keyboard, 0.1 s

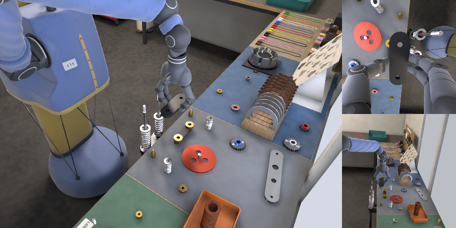R 35 615 723, 0 100 0, -82 0 57, 42, tips 0 -33 176, 15 31 178, -15 31 178. Base. Camera 782, 2 68 73, 100 -3 0

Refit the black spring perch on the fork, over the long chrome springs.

> a16 r12 w5 x15
